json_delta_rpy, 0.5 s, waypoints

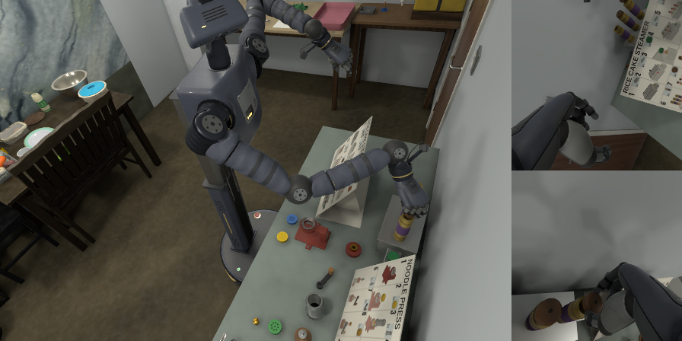R 689 -154 1082, 2 -1 -100, 68 -73 2, 19, tips 14 23 124, 15 69 125, 6 45 63, -10 42 56, -22 42 51. L 399 399 1241, 22 36 -91, -85 53 0, 32, tips 15 -15 124, 15 -79 126, 6 -43 74, -10 -41 66, -22 -39 59. Base. Camera 489 -782 1963, -31 60 -74, 94 29 -15

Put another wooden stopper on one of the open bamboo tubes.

{"right": {"position": {"x": 0.2, "y": -0.1, "z": -18.0}, "rotation": {"roll": -0.1, "pitch": -0.2, "yaw": 0.0}, "grip": 0.04, "thumb": {"thumb_x": 1.6, "thumb_y": 10.0, "thumb_z": -2.0}, "index": {"index_x": 1.2, "index_y": -9.8, "index_z": -2.0}, "middle": {"middle_x": 0.0, "middle_y": 0.0, "middle_z": -0.1}, "ring": {"ring_x": -0.3, "ring_y": -0.4, "ring_z": 0.4}, "little": {"little_x": 0.7, "little_y": -0.8, "little_z": 0.2}}, "left": {"position": {"x": -0.1, "y": -0.5, "z": 0.3}, "thumb": {"thumb_x": 0.3, "thumb_y": 0.1, "thumb_z": 0.0}, "index": {"index_x": 0.0, "index_y": 0.1, "index_z": 0.0}, "middle": {"middle_x": 0.0, "middle_y": -0.1, "middle_z": -0.4}, "ring": {"ring_x": 0.0, "ring_y": 0.0, "ring_z": 0.1}, "little": {"little_x": 0.1, "little_y": -0.1, "little_z": 0.2}}}
